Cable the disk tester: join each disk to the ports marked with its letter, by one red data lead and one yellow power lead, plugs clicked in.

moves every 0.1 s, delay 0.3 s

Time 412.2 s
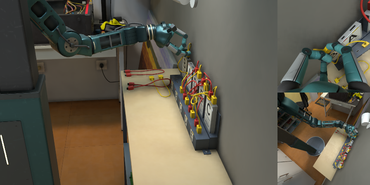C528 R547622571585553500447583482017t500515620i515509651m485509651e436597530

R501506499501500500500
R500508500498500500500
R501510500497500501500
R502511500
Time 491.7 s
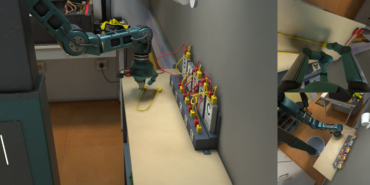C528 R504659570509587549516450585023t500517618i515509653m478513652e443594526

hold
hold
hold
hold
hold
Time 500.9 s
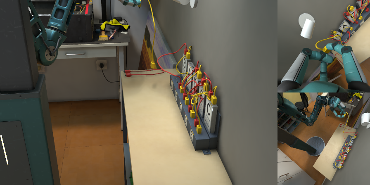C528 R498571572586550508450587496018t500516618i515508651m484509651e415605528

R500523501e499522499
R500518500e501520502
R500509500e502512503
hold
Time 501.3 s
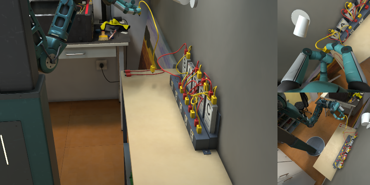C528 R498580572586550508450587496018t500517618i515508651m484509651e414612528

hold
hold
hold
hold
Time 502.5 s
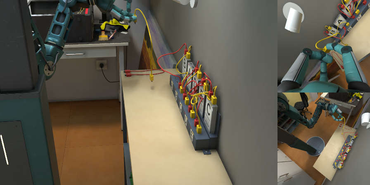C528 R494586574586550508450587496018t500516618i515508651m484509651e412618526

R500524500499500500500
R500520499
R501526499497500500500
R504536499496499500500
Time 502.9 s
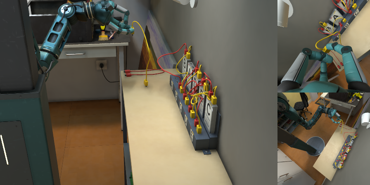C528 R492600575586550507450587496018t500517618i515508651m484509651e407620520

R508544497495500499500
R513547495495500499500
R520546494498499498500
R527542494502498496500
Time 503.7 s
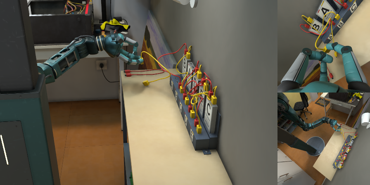C528 R502631571589546506455589490018t500516618i515508651m484509651e405621512

R547514498502502502500
R544513499501502503500
R536512500500501504500
R527510500499501504500
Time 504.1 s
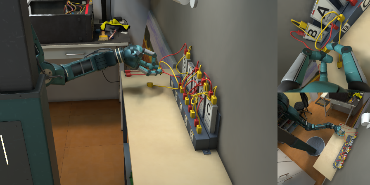C528 R521640569589544510456590496018t500517618i515508651m484509651e413620517

R518508500499501503500
R510506501499500502500
R504504501499500501500
hold
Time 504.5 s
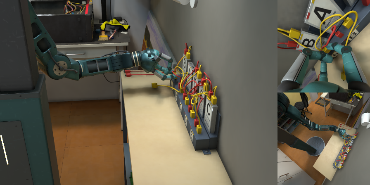C528 R536645569587548508452587496018t500516618i515508651m484509651e425615524

hold
hold
hold
hold
R499500500
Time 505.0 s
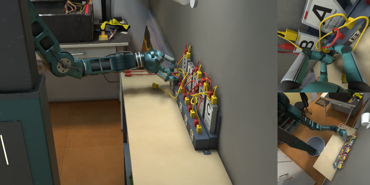C528 R537646569587550507451587495018t500517618i515508651m484509651e428614526

hold
hold
hold
hold
R500500501495502501500
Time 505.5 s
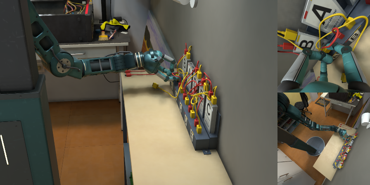C528 R537647569587550507451587495018t500517618i515508651m484509651e428614526

R500500503490503501500
R501502503492502501500
R501504501
R501503501502500500500
R501502501506500500500
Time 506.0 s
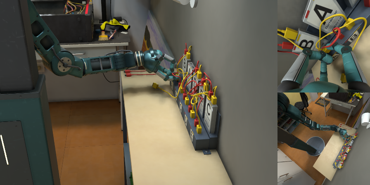C528 R537647569586551502450586491018t500516618i515508651m484509651e429613527

R501502499511500501500
R500503497513500502500
R500504497
R500505499501500500500
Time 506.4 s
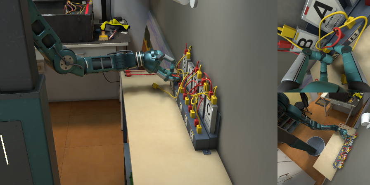C528 R538648570586551502449586492018t500517618i515508651m484509651e430612528

R501507500498500500500
R501509501497500500500
R502510500
R503511500
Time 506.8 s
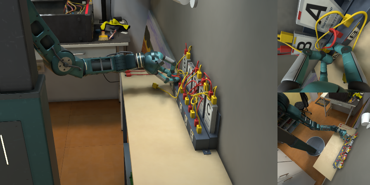C528 R537648569586551507449586502018t500516618i514508651m484509651e430613527

R503512500
hold
R500509500
R498509500
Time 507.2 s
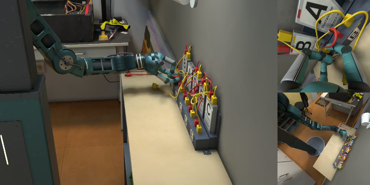C528 R538649569586550506450586500017t500516618i514508651m485509651e431612528

R498509500
R500509500
R501509500
R503509500
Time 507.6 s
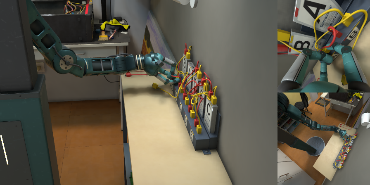C528 R538650569586550506450586500017t500516618i514508651m485509650e431612528

hold
R503510500
R502510500
R500509500
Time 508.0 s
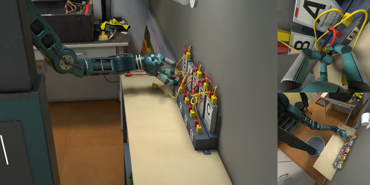C528 R538650569586550506450586500017t500516618i514508651m485509650e431612528

R500507500
R501504500
R500502500
R500500500
R500500500
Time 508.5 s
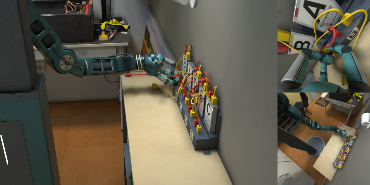C528 R538650569586550506450586500017t500517618i514508651m485509650e431612528

hold
hold
hold
Ri496498496m504498497
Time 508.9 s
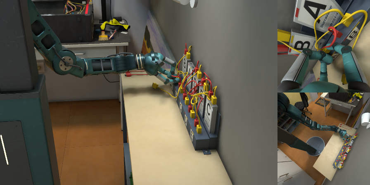C528 R538649569586551506449586500018t500516618i515508651m484509651e430613528

Ri511507498m487507499
Rm489506498
Ri511506497m488507498
Ri505503502m497502502
Ri499500503m503499503
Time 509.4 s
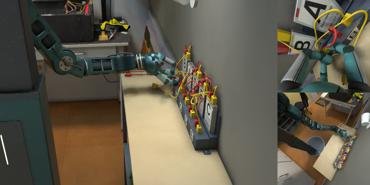C528 R538650569586551506449586499025t500516618i519511649m479512650e430612528

Ri496498504m505497503
hold
Rm503498501
hold
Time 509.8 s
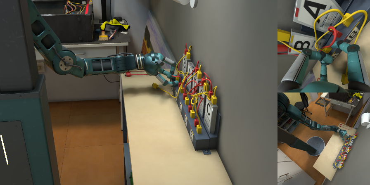C528 R538650569586551506449586499034t500517618i526515651m474515651e430613528

hold
hold
R495497499
R489495497501500501500
R481491492503502502500
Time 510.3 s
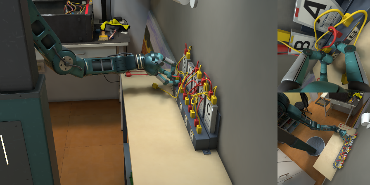C528 R538650569586551506449586499029t500516618i522513652m478513653e430613528

R474486486506506503500
R470483479509509505500
R470483474511511507500
R472483470512511507500
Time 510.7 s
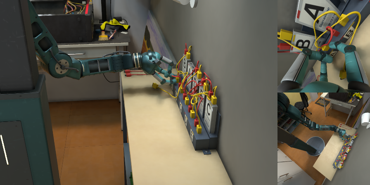C528 R533647568585552506447585501028t500517618i522513652m478513653e425615525

R474483467512512507500
R475484465512512507500
R476485464512512507500
R478485465512512507500
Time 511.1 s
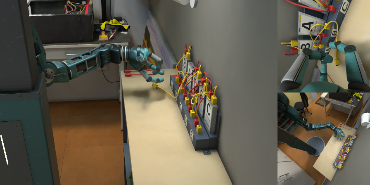C528 R521640558581559503442579522028t500516618i522513652m478513653e414620516

R480486468512512507500
R484488473512512507500
R487491478511512507500
R491494486509510507500
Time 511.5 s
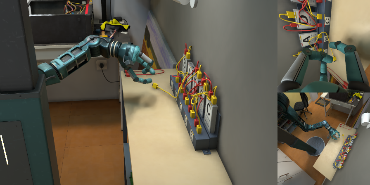C528 R510634543575566501440566545028t500517618i522513652m478513653e406622509

R494497492507507505500
R498498497504504503500
hold
R500500500500501500500
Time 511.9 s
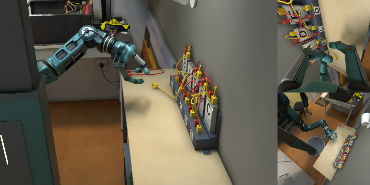C528 R504630533568573501443551564028t500516618i522513652m478513653e405622508

hold
hold
B501500500
B508500500
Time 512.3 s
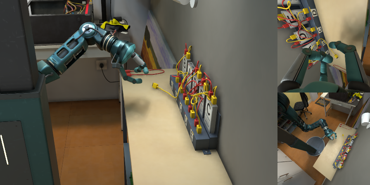C528 R503630533566575502445548568028t500516618i522513652m478513653e406622508

B520500500
B535500500
B547500500
B556500500
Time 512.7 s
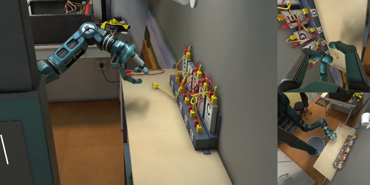C528 R503630533566575501445548569028t500516618i522513652m478513653e406622509

B561500501
B561500501
B558500500
B551500500
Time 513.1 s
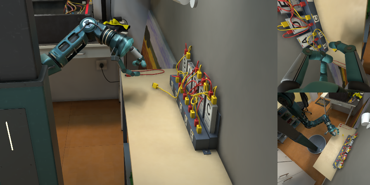C528 R501630552566575501445548568028t500516618i522513652m478513653e404622527

B541500500
B528500500
B513500500
hold
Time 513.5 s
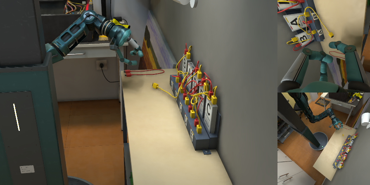C528 R498630576566575501445548568028t500517618i522513652m478513653e401622552

hold
hold
hold
hold
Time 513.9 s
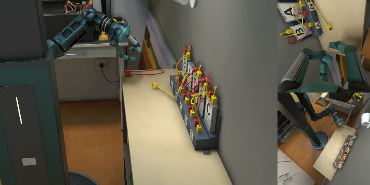C528 R498630584566575501445548568028t500516618i522513652m478513653e401622559

hold
hold
hold
hold
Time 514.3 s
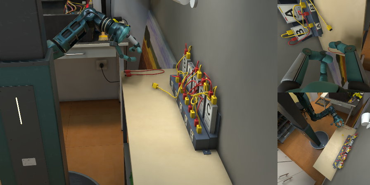C528 R498630583566575501445548568028t500517618i522513652m478513653e401622559

hold
R503502501499501504500
R506504499498502509500
R512508497498503514500
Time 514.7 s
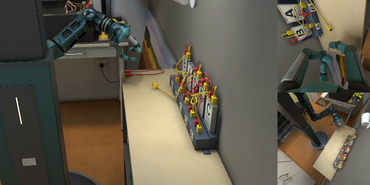C528 R498630583566575501445548568028t500516618i522513652m478513653e401622559

R518512495498504517500
R522514494497504518500
R523515493497504518500
R523516492497504518500
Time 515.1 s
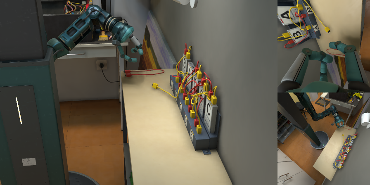C528 R500632583557582498441542569028t500516618i522513652m478513653e407621563

R522517492497504518500
R520519493497504518500
R519521494497504518500
R516522496497504517500
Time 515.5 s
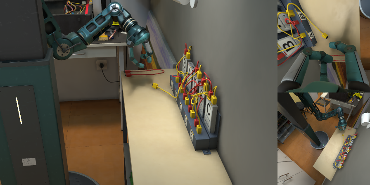C528 R509639579533594492436529571028t500516618i522513652m478513653e424615569

R513522497497504517500
R509520498498504517500
R507517499498503517500
R503512499498502513500
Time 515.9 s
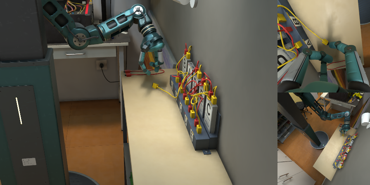C528 R516648577507599487435514574028t500516618i522513652m478513653e440606573

R501507500499502508500
R499504500
hold
hold
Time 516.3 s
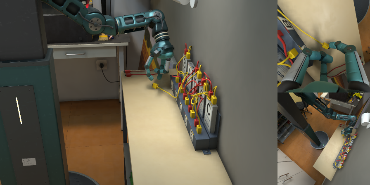C528 R519655576483597484436501577028t500517618i522513652m478513653e455592576

hold
R500506500499500500500
R500512500
R500513500
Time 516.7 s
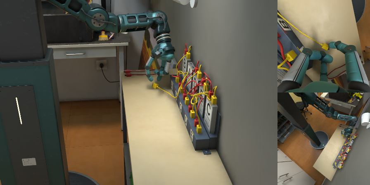C528 R518656576480597484437500578028t500516618i522513652m478513653e457589577

R499511500
R500507500
R500504500
hold
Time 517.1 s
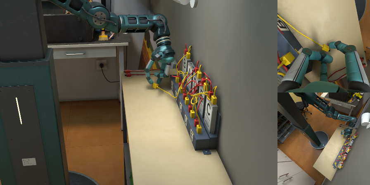C528 R518660576480597483437500578028t500517618i522513652m478513653e458588577

hold
hold
R500500500
hold
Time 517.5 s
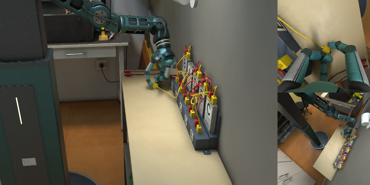C528 R518662576480597483437501578028t500516618i522513652m478513653e459587578

hold
Ri491495500m509495500
Ri481489493m520488491
Ri479488489m522487488
Ri479488486m521488485
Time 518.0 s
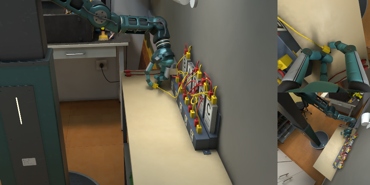C528 R518662576480597483437501578028t500516618i522513652m478512653e459587578

Ri479488485m521488484
Ri479488484
Ri479488485
hold
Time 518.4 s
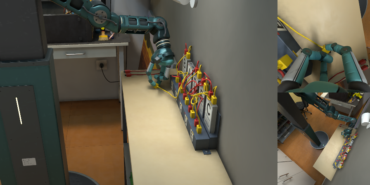C528 R518662576480597483437501578012t500517618i512507649m489506649e459587578

hold
R500496500499499500500
R500490501498499498500
R499480502495498493500
R498472504491497489500
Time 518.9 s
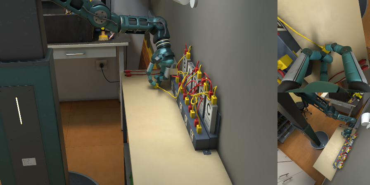C528 R518662576480597483437501578012t500516618i512507649m489506649e459587578

R497466505489497487500
R497462506489497486500
R498462505489497486500
R499463506488497486500
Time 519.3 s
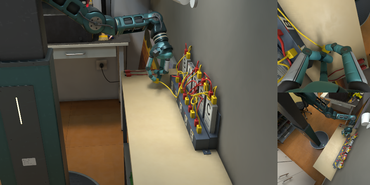C528 R518654576489597476435512575012t500516618i512507649m489506649e452594578

R499463506488497486500
R499463507488497486500
R499463507488497486500
R499464507488496486500
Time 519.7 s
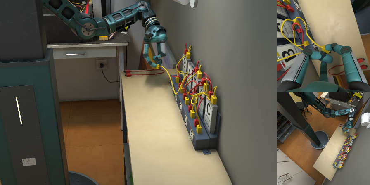C528 R518638578510591461437537569012t500516618i512507649m489506649e444600582

R499465507489496486500
R500465507489497486500
R500464507488497486500
R500465507488497486500
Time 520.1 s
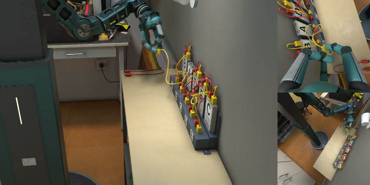C528 R519622581530579447444560557012t500516618i512507649m489506649e438603585

R500466507489496486500
R500466507489496486500
R500468507488497486500
R501470507488497486500
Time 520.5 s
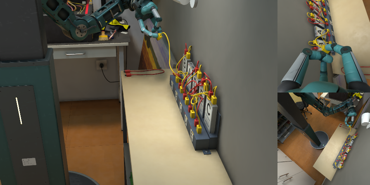C528 R519607584547562437455578543012t500516618i512507649m489506649e435604588

R501476507489497486500
R500483506489496486500
R500495504490497488500
R499504502492498490500
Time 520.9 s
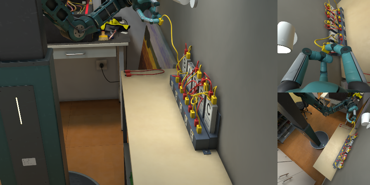C528 R520593586561539431471592527012t500516618i512507649m489506649e432605589

hold
R500502499499499498500
hold
hold
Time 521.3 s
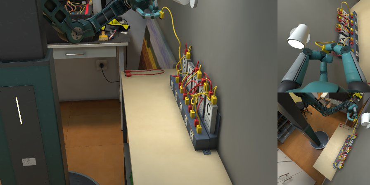C528 R520588588569518430487598512012t500516618i512507649m489506649e430607587

hold
hold
R499498501
R499495502
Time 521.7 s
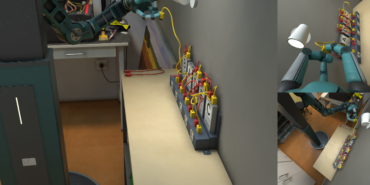C528 R520589588570516430488599511012t500516618i512507649m489506649e429607586

R498494502
R498494501
R498495501
R498494501
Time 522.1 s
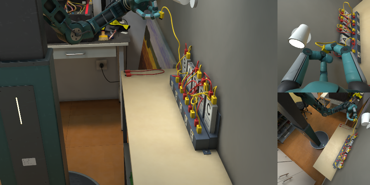C528 R520588589570516430488599511012t500516618i512507649m489506649e429607587

R498494501
R499494501
R499494502
R498494502
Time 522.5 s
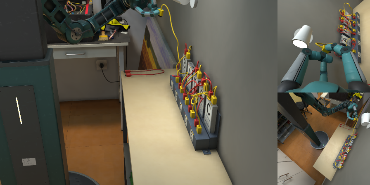C528 R519586589570517430488599511012t500516618i512507649m489506649e429607587

R498495502
R498495501
R498494501
R499495501
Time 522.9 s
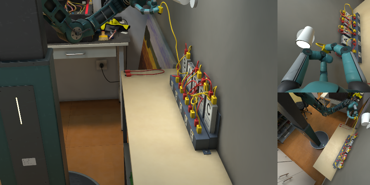C528 R518583590570517430488599512012t500516618i512507649m489506649e429607588

R499497501
hold
hold
hold
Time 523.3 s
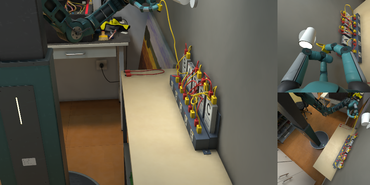C528 R518581590570517430488599512012t500516618i512507649m489506649e429606588

R499500500501500500500
R498503501503500501500
R495516503506499502500
R493531506507498502500
R490543507507499502500
